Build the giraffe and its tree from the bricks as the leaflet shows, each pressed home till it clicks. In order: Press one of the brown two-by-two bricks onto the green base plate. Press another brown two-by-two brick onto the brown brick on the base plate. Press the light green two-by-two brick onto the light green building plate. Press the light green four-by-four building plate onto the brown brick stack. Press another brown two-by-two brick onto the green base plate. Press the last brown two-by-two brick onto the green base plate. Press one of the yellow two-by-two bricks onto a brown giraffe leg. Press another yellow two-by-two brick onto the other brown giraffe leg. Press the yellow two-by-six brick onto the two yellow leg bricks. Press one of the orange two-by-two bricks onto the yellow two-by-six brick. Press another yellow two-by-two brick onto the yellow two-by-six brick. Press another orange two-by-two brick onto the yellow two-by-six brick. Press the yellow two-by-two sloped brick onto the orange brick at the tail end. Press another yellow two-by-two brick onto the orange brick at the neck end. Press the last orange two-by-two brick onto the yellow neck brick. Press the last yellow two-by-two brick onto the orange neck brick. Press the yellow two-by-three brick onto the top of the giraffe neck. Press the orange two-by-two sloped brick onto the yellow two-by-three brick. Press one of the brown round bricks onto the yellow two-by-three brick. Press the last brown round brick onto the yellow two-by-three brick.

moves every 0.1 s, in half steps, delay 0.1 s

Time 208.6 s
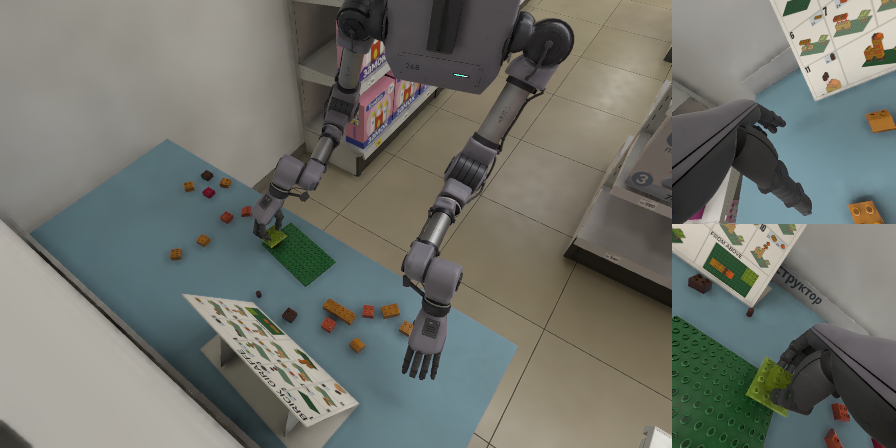C551 R441760450496600498427496432026t513525624i522565625m505566625r488543556l472540551e500708539 L543752351500600500537500593096t515512623i526395624m505394625r484394622l460398603e580697449

R501506502t502516496i499492498m500493498
R500500500t501500500i500500501m500499500
R500498500t500499500i500501500m500501500
hold
Rt500500499i500501499m500501499
R500498500
R500482500t500496500i500505500m500505500
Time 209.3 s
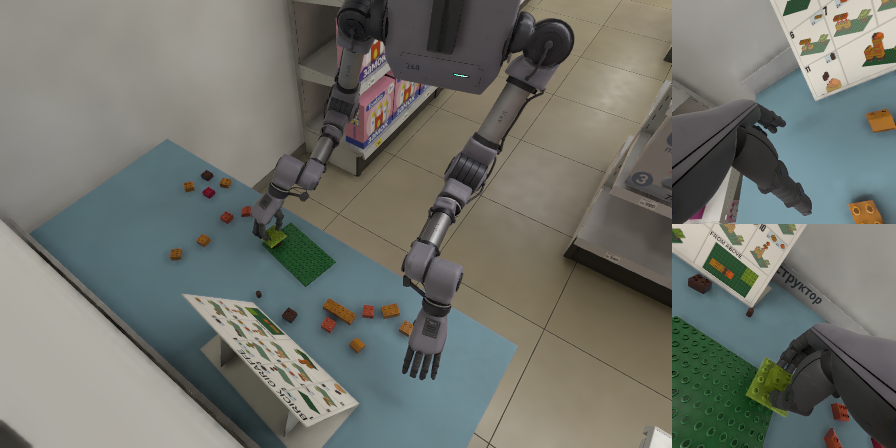C551 R441759450497600498427496432031t514522624i522567625m505568625r488543556l472540551e500708539 L543752351500600500537500593096t515512623i526395624m505394625r484394622l460398603e580697449

R498466501t501493500i501509500m500508500r500498505l500499504
R493462508500504500500t501491500i501511500m500511500r500497506
R486470515500508500500t501493500i501509500m500509500r500498508l500499505
R473484531500516500500l500499504
R458498544500522500500r500500504l500499504
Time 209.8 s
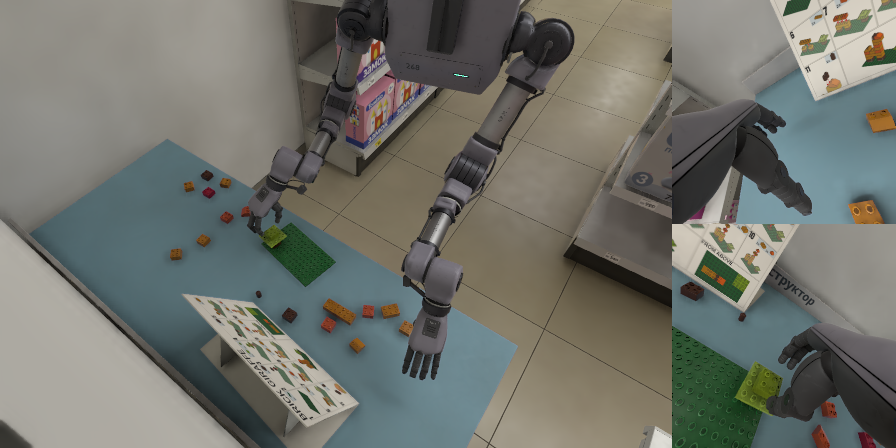C551 R439752453497600498423496436053t515513624i523580625m505580625r489540564l473539557e496706543 L543752351500600500537500593096t515512623i526395624m505394625r484394622l460398603e580697449

R441508565500532500500
R428510580500540500500
R421512590500544500500
R419512589500544500500
R416514591500546500500
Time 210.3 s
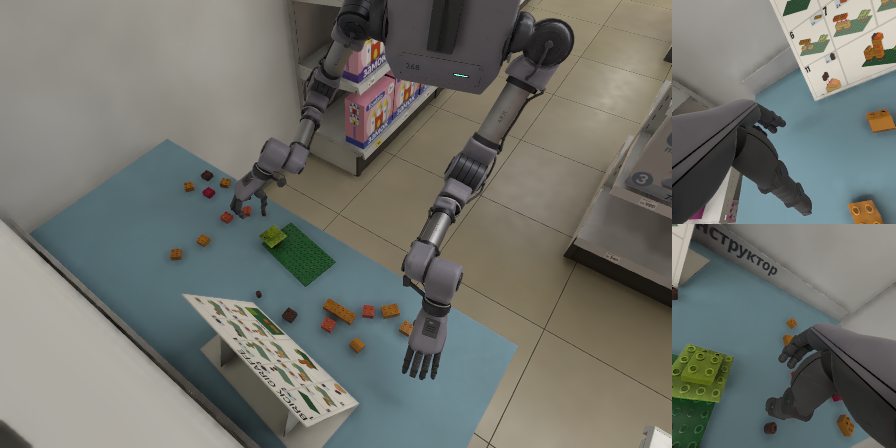C551 R421755473497600499406496466054t515512624i524581625m505581625r489540566l473538559e480696556 L543752351500600500537500593096t515512623i526395624m505394625r484394622l460398603e580697449

R418512590500544500500t500501500
R419512589500544500500
R419512592502546499500
R418512590503546500500
R418512590501546502500
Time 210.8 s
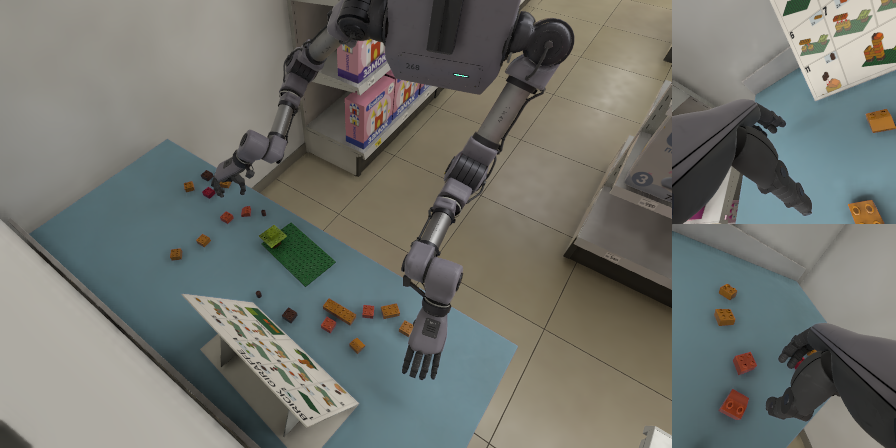C551 R399758497497600500400497505053t515513624i524581625m505581625r489540566l473538559e465683563 L543752351500600500537500593096t515512623i526395624m505394625r484394622l460398603e580697449

R419512589500544500500
R419512592500546500500
R418512590500546500500
R421512585501544502500
R429512579501540502500
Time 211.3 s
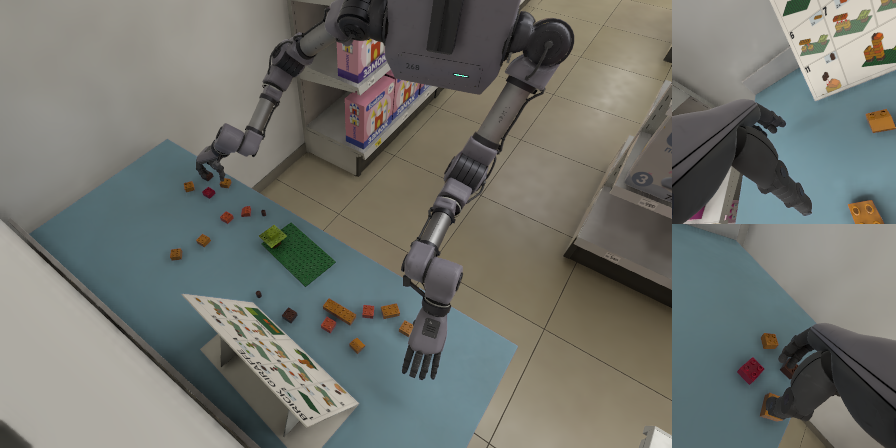C551 R378761520498600501410498544053t515513624i524581625m505581625r489540566l473538559e457678559 L543752351500600500537500593096t515512623i526395624m505394625r484394622l460398603e580697449

R442510566500532500500
R459512546502522499500
R477514525503512500500
R492512509501506502500
R500506503
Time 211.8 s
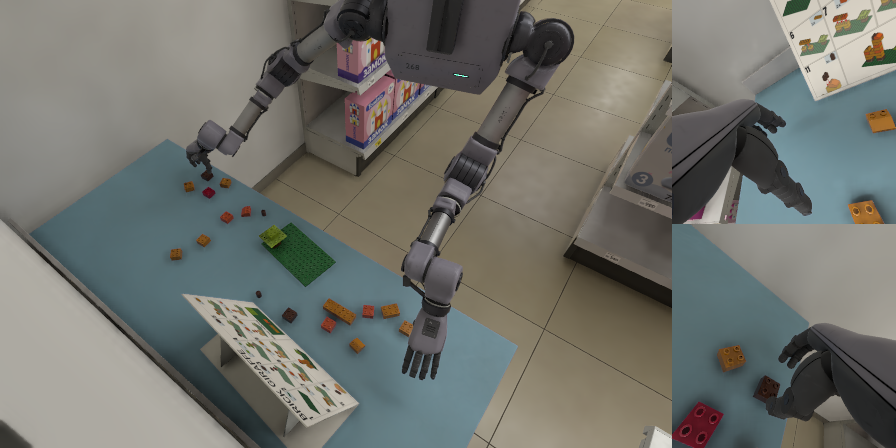C551 R369764530498600501420498560053t515513624i524581625m505581625r489540566l473538559e455681552 L543752351500600500537500593096t515512623i526395624m505394625r484394622l460398603e580697449

hold
hold
hold
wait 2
R503506498500496500500
R508512494500492500500
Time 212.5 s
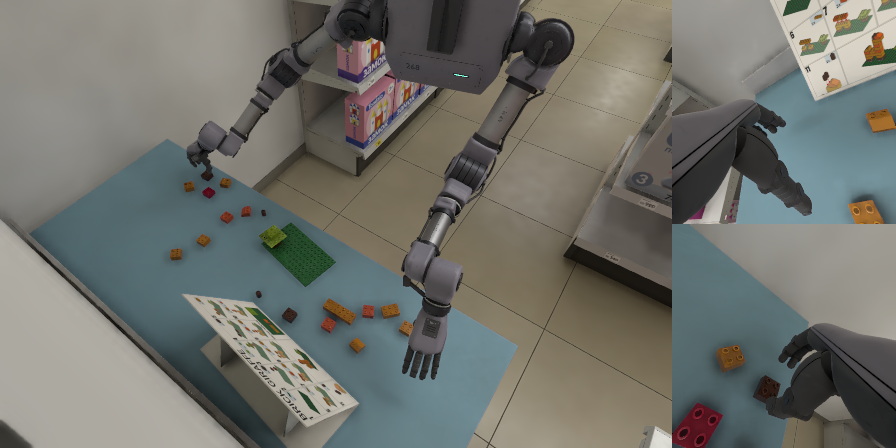C551 R369764530498600502420497560053t515513624i524581625m505581625r489540566l473538559e456681552 L543752351500600500537500593096t515512623i526395624m505394625r484394622l460398603e580697449

R509524496500492500500
R506530498
R503534498500498500500
R500530497
R500518500
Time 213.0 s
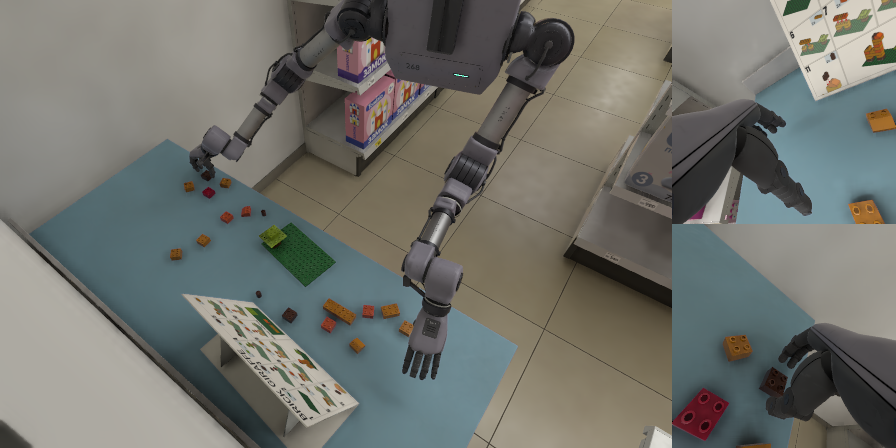C551 R370771530498600502417497556053t515513624i524581625m505581625r489540566l473538559e458686547 L543752351500600500537500593096t515512623i526395624m505394625r484394622l460398603e580697449

hold
hold
hold
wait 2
R500500500t500504500i500497500m500497500
Rt500507500i499493500m500493500
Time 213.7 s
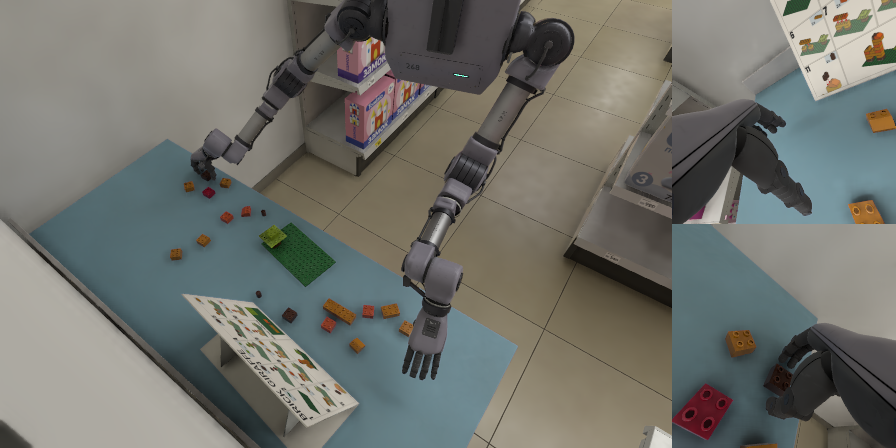C551 R370772530498600502417497556053t515513624i524581625m505581625r489540566l473538559e459687546 L543752351500600500537500593096t515512623i526395624m505394625r484394622l460398603e580697449

Rt500510500i499490500m500490500
Rt500511500i499489500m500489500
Rt500510500i499489500m500489500
Rt500508500i500495500m500496500
Rt501504499i500496499m500498499
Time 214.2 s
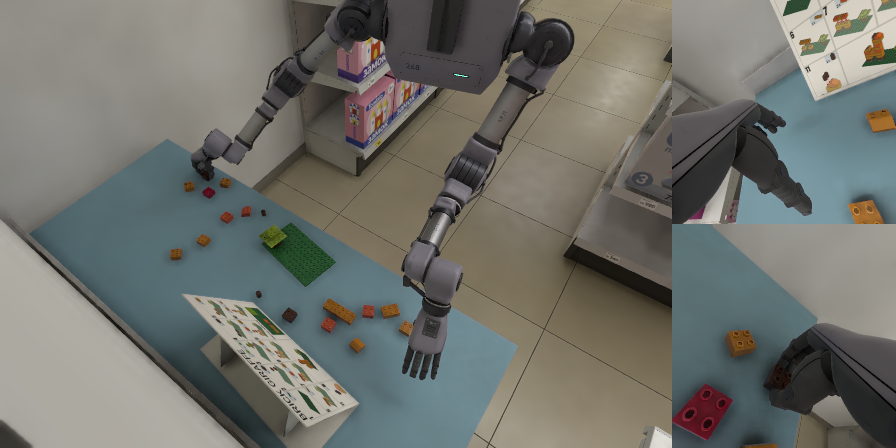C551 R370772530498600502417497556029t514524624i522568626m505568626r489540566l473538559e459687546 L543752351500600500537500593096t515512623i526395624m505394625r484394622l460398603e580697449

Rt503522493i499489496m500491496r500500498l500500498
Rt505536485i498481493m500483492r500500497
Rt505540481i498478492m500480491l500500497
Rt505541481i498476492m500479491r500500497
Ri498476491r500500497l500500498
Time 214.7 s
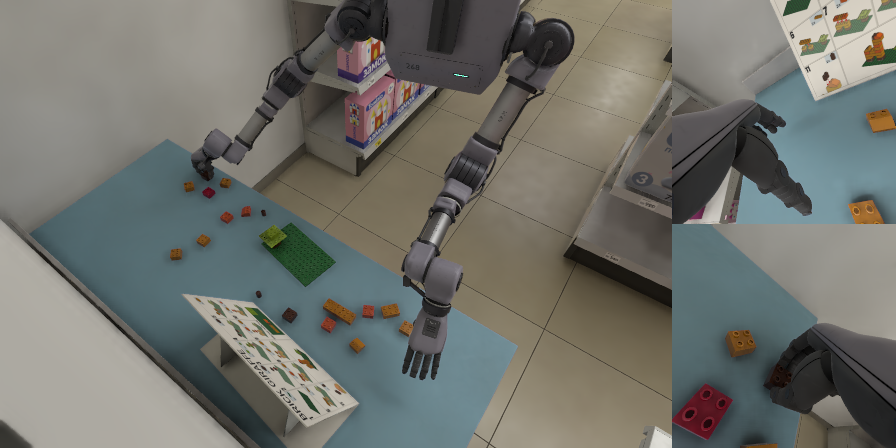C551 R370772530498600502417497556025t515527624i522567625m505567625r489540563l473538556e459687546 L543752351500600500537500593096t515512623i526395624m505394625r484394622l460398603e580697449

Rt505539482l500500498
Rt505536484i498479492m500481492r500500497l500500498
Rt505533487i498481494m500483493l500501498
R500490500t504529489i499483495m500485494r500501497l500501498
R500470500t504527490i499484495m500486495l500501498
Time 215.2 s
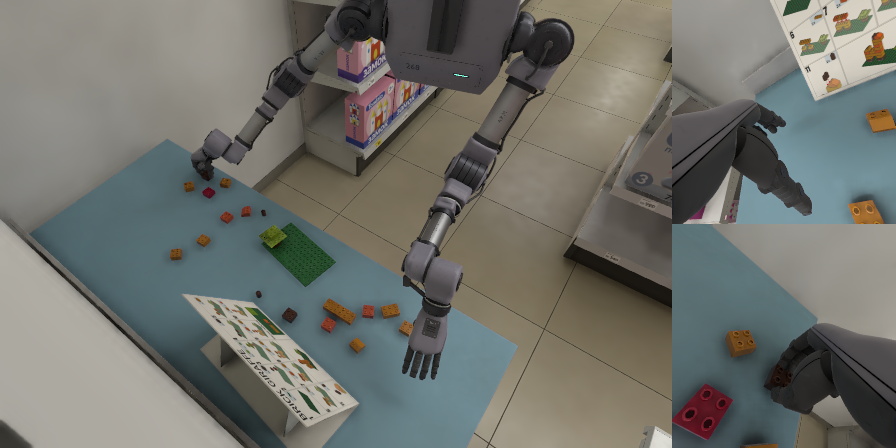C551 R370772530498600502417497556026t514527624i522567625m505567625r489540558l473539553e459686547 L543752351500600500537500593096t515512623i526395624m505394625r484394622l460398603e580697449

R498456501t504526491i499485495l500501498
R498450501t504525492m500487496r500501499
R500462500t503524492i499486496l500501499
Rr500502499
hold
